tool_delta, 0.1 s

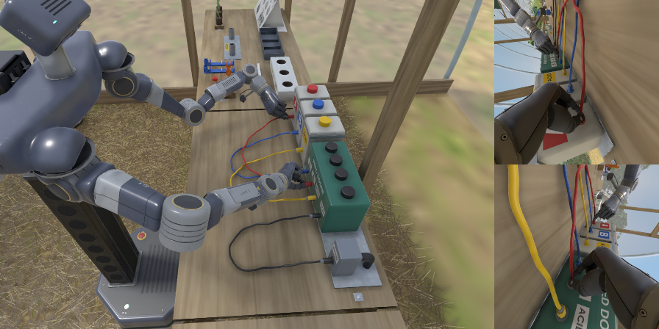R 189 788 666, 81 57 12, -14 0 99, 0, tips 18 38 124, 16 56 126, 6 45 63, -10 43 56, -22 42 50. L 167 789 1046, 82 57 -1, 2 0 100, 0, tips 17 -38 124, 16 -55 126, 6 -45 62, -10 -42 56, -22 -42 51. Base. Camera 845, 0 72 69, 100 0 0

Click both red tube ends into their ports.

R503499502501500500500t500526488i506472486m500500500r500500500l501499501 L502499501500500500500t501477489i505526487m500500500r500501500l501501501 B500500500
